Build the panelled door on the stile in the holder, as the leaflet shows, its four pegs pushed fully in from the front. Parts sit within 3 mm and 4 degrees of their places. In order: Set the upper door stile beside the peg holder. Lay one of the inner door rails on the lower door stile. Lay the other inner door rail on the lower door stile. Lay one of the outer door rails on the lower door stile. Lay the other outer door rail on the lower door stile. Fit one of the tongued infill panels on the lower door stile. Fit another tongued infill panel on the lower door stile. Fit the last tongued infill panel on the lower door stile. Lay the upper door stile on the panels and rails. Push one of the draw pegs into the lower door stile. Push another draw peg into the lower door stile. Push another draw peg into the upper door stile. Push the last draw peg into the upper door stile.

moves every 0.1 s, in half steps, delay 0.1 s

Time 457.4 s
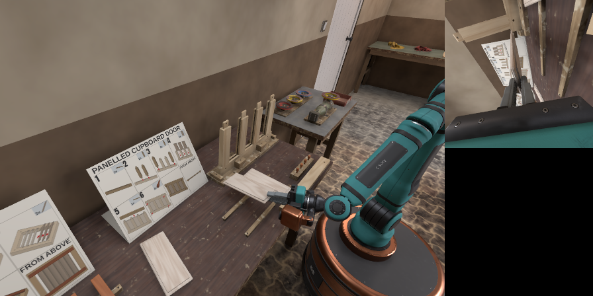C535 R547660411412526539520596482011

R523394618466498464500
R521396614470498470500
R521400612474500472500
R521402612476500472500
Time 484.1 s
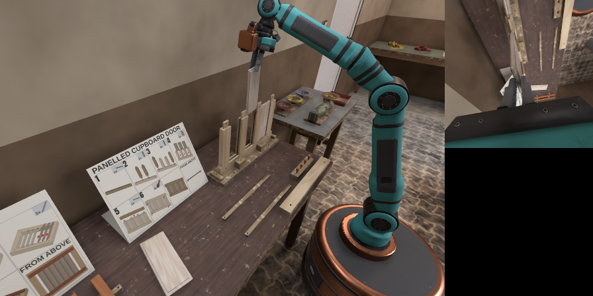C535 R535577500482596479576500435011

R498504496
R496502492
hold
R500502494
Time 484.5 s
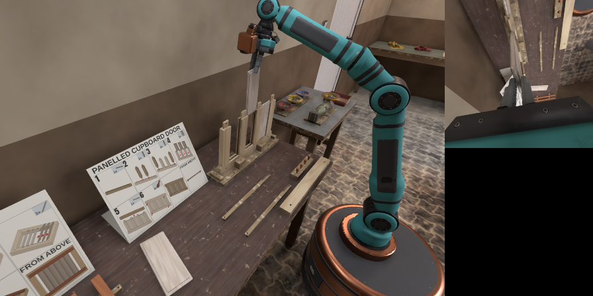C535 R534579499482596479576500435011

R504504500498500502500
R506506502
R508508506496500504500
R510508508496500504500
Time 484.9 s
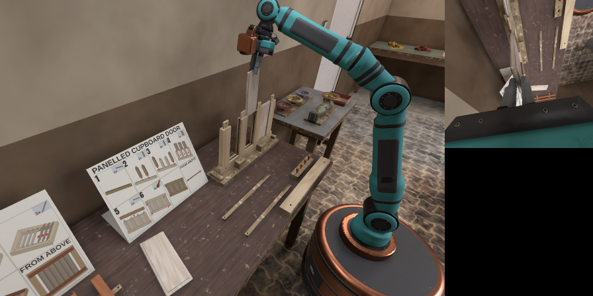C535 R534580499481596478576500435011

R512506508496500504500
R510502506
hold
hold
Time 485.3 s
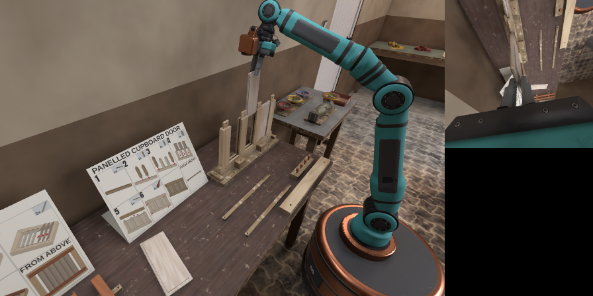C535 R535581501480595477576500435011

hold
R506510504498500502500
R508524506496500504500
R510546508
R512566510496500504500
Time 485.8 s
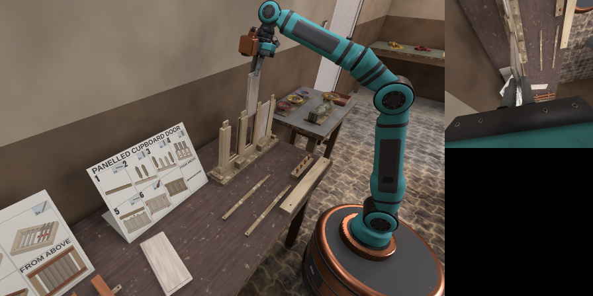C535 R535582501479595476576500435011

R510592508
R508614504
R506632502
R504640500500500500500
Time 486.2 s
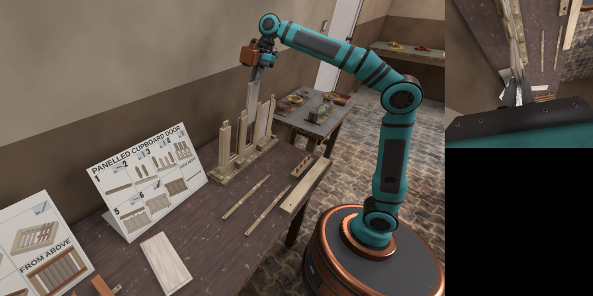C535 R537597502478594474576500435011

R504636500
R504626500
R502604500
R504580498
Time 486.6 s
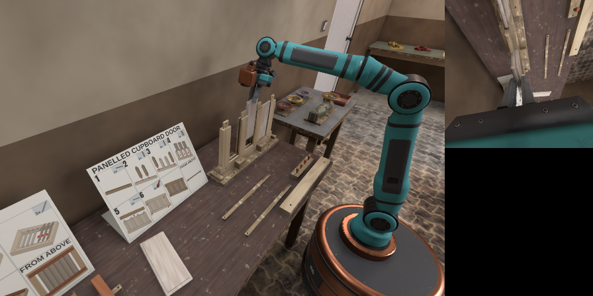C535 R537616502478594474576500435011

R504556498
R504538498
R502520500
R502510500500500500515
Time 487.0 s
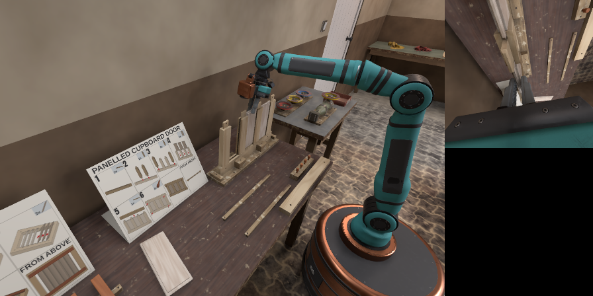C535 R537627502478594474576500435011

hold
R502500500
R502500500
hold
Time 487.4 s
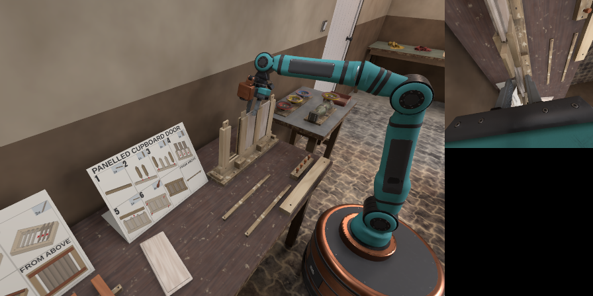C535 R537629502478594474576500435026

hold
hold
hold
R506482504
R510466508
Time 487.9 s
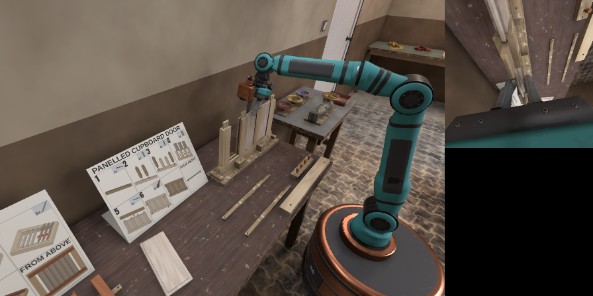C535 R537629502478594474576500435026

R516442514
R516424512
R504418490
R486416460500498500540
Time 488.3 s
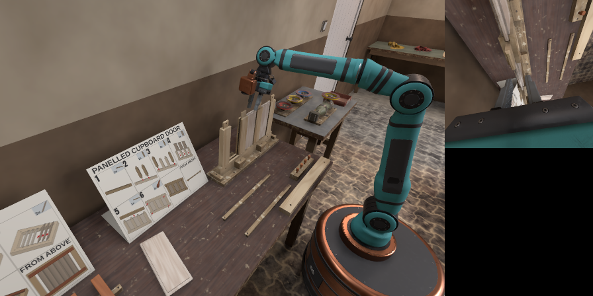C535 R538621504477594474576500435026

R463424418504494500540
R445430385508486500540
R432442359512482500540
R424458345514478500531
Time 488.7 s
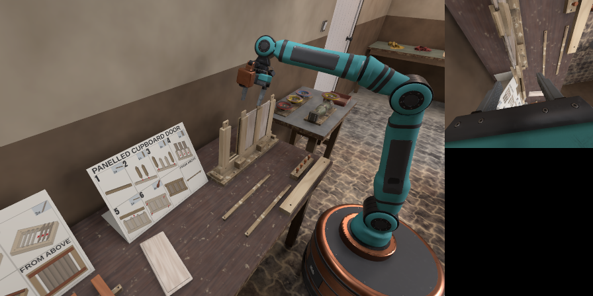C535 R533610493479594475579501438083

R420480339516476500500
R418504337518472500500
R420526339520468500500
R420542341520464500500
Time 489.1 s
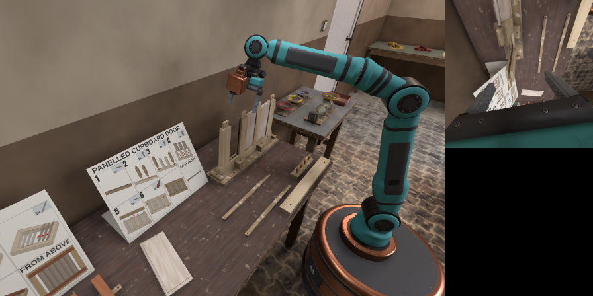C535 R520607469482597481586506449103

R424558345522462500500
R424570347522460500500
R426576351524460500500
R426582353524458500500
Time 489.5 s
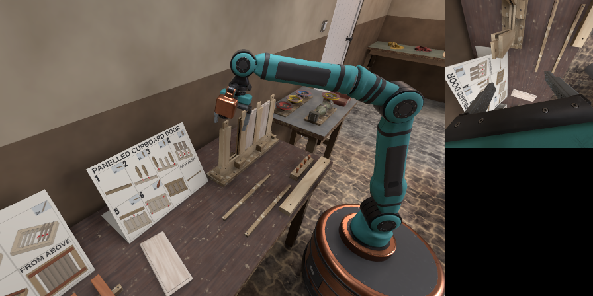C535 R507617443486599491595511471103

R426586355526458500500
R428588357526458500500
R428590357526458500500
R428588357526458500500
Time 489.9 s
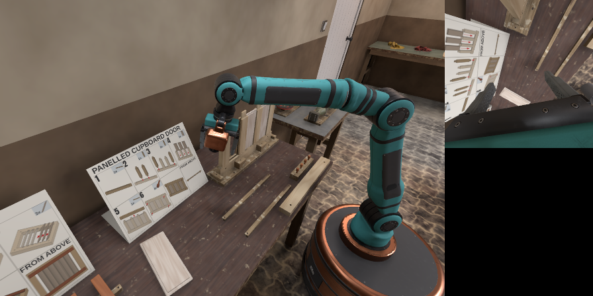C535 R495631421487599502599513494103

R426590357526458500500
R426590357526458500500
R426588357526458500500
R426588359526458500500
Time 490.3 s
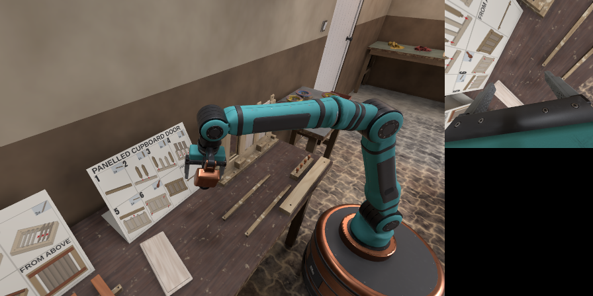C535 R485643402486598511598512514103

R426588361528456500500
R428588365530452500500
R428586369534446500500
R429586375536442500500
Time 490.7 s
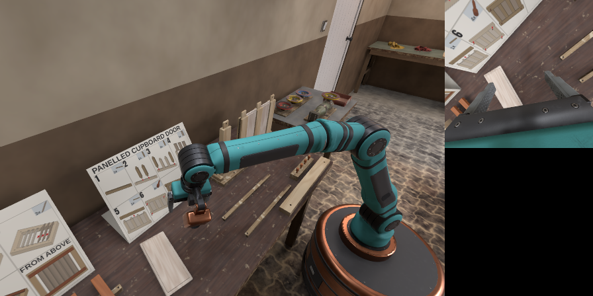C535 R472658379482595524591507542103

R433590381528452500500
R439592389518470500500
R447592409
R457588429
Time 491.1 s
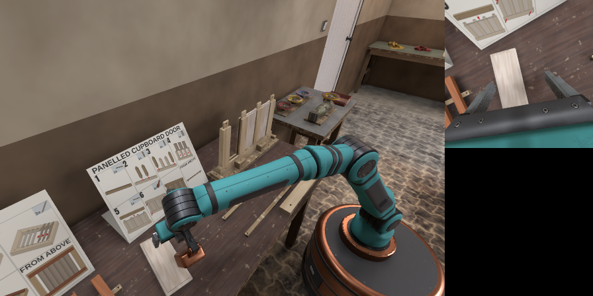C535 R463671364477592531580500559103

R471574458
R482554478
R494532494
hold
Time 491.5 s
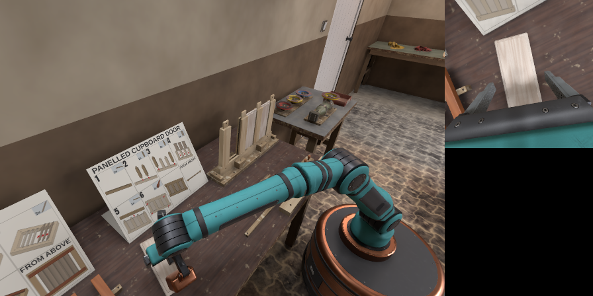C535 R458682357476592532580500560103

hold
R502498500
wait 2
R500506502
R498516504
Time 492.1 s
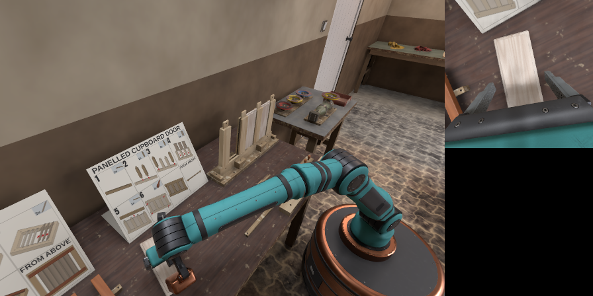C535 R457684356476592531580500560103

R496532508
R496542508
R496540508
R498532506
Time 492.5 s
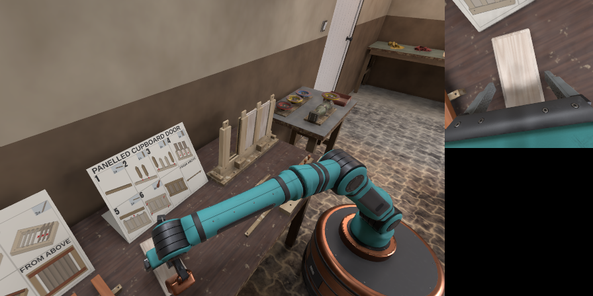C535 R456690358476592531580500560103

R500518504
hold
hold
R502498500
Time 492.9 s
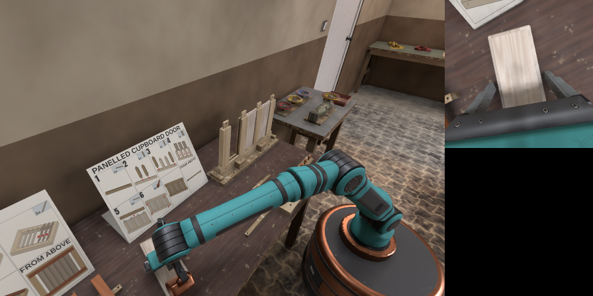C535 R456692358476592531580500560103

R502498500502500500474
hold
hold
hold
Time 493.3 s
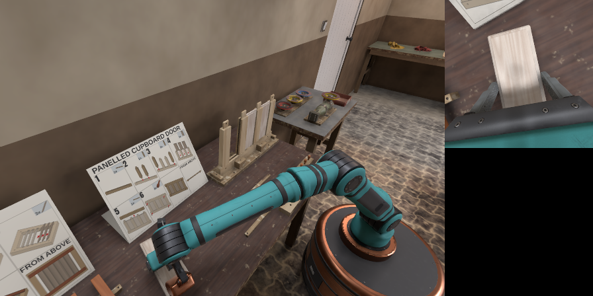C535 R456692358476592532580500560089

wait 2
R502484500
R506468500
R524448498
R550436497500498500500
R592442493500492500500
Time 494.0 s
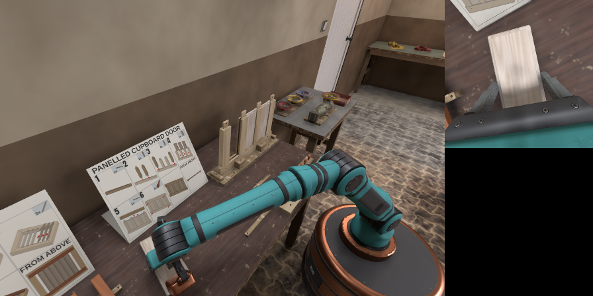C535 R457689358476592532580500560089

R626452490500484500500
R654470486500480500500
R668482484498476500500
R672492482498476500500
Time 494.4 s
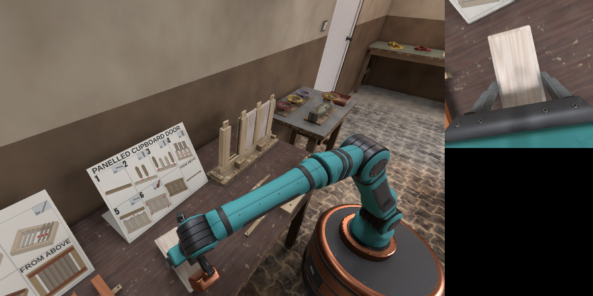C535 R475682356473591530575500566089

R670500484498476498500
R654508486500480498500
R634518490500486498500
R594534493
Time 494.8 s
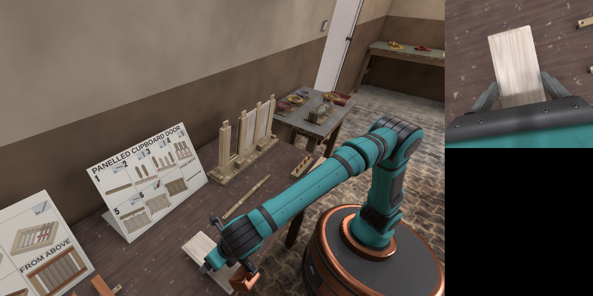C535 R500683354470592527566500575089

R560548495
R530550498
R514540498
R508524500
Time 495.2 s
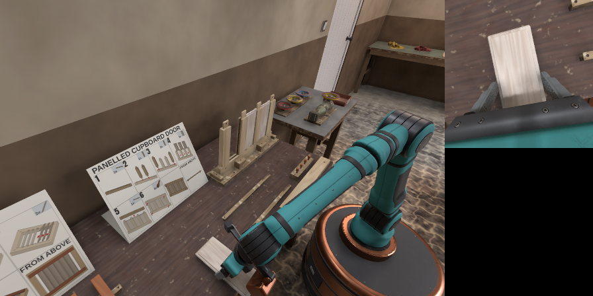C535 R509690353470592526565500576089

R504512500500500500514
hold
hold
hold
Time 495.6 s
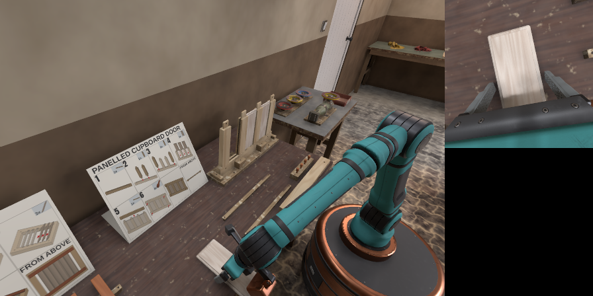C535 R509692353470592526565500576103

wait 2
R504482498
R508464494
R518436486
R528418478502498500500
R540422472514494496500
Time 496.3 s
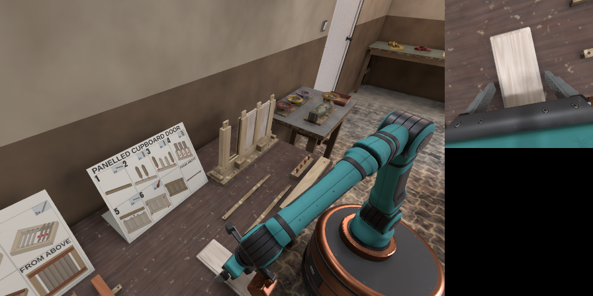C535 R510689352470592526565500576103

R548436467528488492460
R556454461550478485460
R565462457570470479460
R573468451584466475460
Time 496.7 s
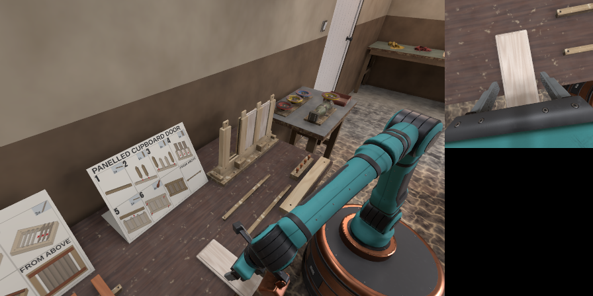C535 R516679348471590534561489579076

R579472445592464473477
R579482445594464473500
R573494447594464473500
R563510455594462473500
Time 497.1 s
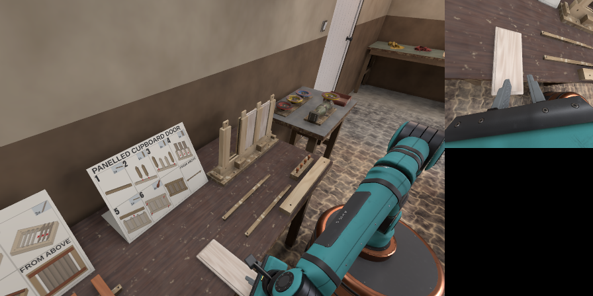C535 R528675339472568568539443572034

R552524459596462471500
R540534466596462471500
R528540472594464473500
R518538480588466475500
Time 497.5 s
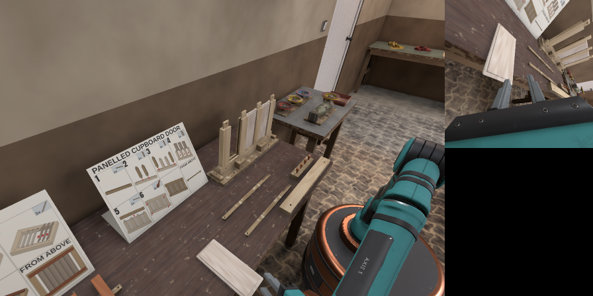C535 R535677334465538586518413546034

R510536486580468477500
R500546498558478485500
R490560506536486490500
R484560514
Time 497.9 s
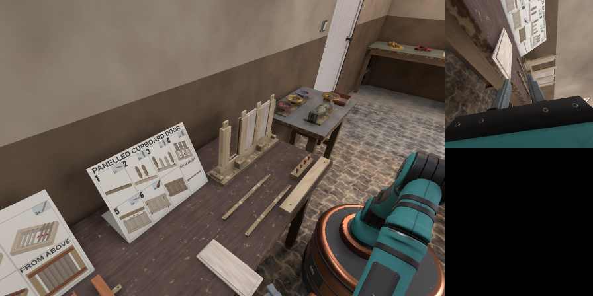C535 R537684331452504588501400505034

R480546516
R486526514
hold
hold
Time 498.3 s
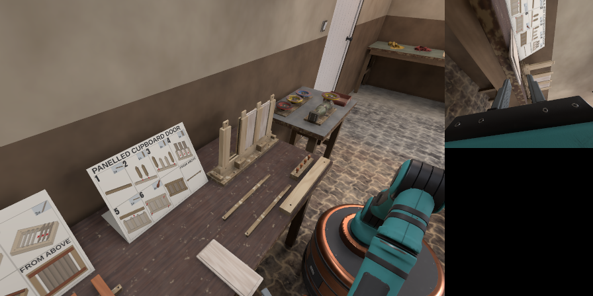C535 R534692333450500587500400500034

hold
hold
R494498508
R484498516
R472498528
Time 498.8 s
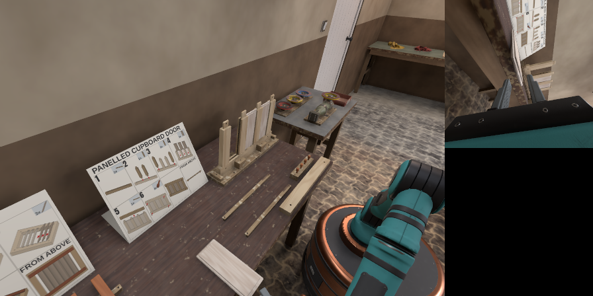C535 R533692334450500587500400500034

R464498534
R466496532
R472496526
R482496516
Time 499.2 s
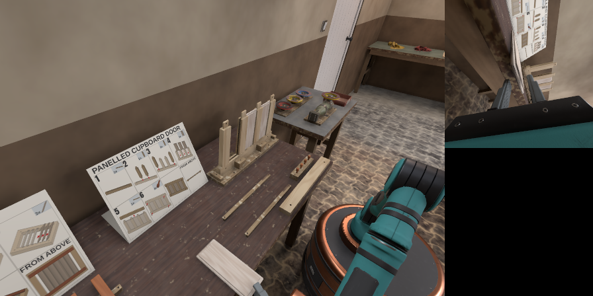C535 R529692338451500587500400500034

hold
hold
hold
R502498502500500500466
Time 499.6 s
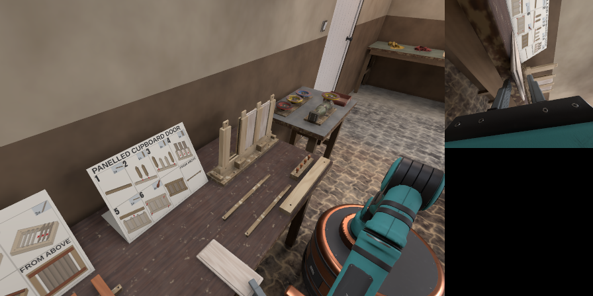C535 R526692340451500587500400500034

hold
hold
hold
hold
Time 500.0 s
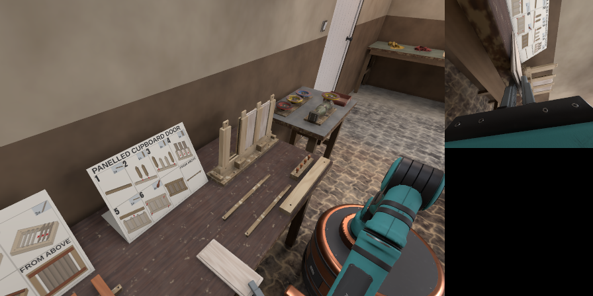C535 R526692340450500587500400500011

hold
R502482500
R502464504
R502434516
R502410532
R501392560498502504500
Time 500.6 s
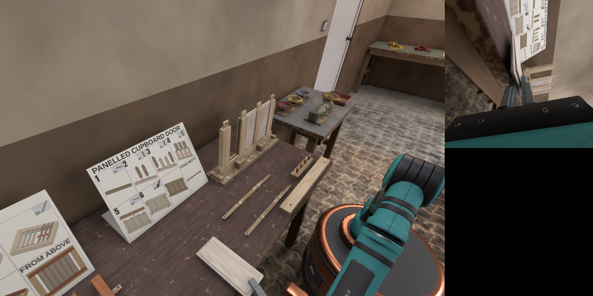C535 R526685342451501587499400500011

R501388582492508508500
R503398592472520516500
R507414590452532525500
R509424590436542533500
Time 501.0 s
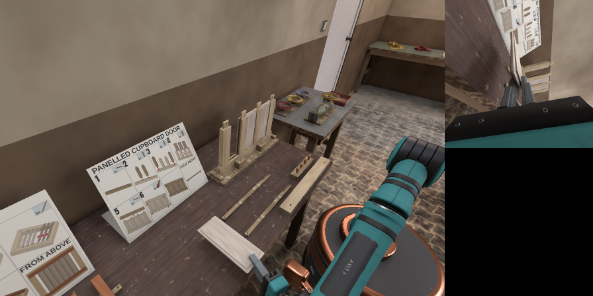C535 R526672352455505589503400507011

R509426594428550539500
R509416604426554541500
R509408614427558543500
R509402622429560543500
